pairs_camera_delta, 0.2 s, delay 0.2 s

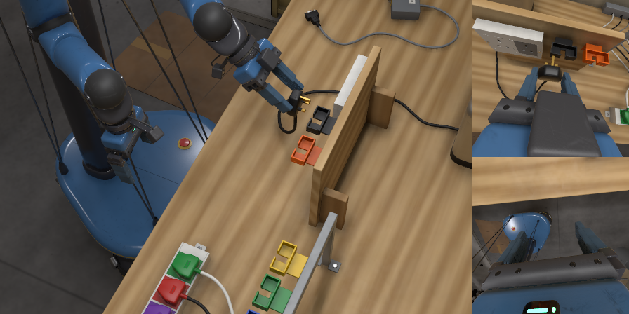R -205 2 1526, 15 57 81, -35 80 -49, 94. L 111 -125 1503, 70 62 34, -43 76 -49, 48. Base. Camera 2241, -4 -56 -83

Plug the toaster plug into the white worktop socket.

R: position x=-1 y=+0 z=+0 | L: position x=+41 y=-47 z=+70 rotation rx=+0.1 ry=+0.0 rz=-0.2 grip=-5 | base forward=+0 left=+0 turn_left=+0.0
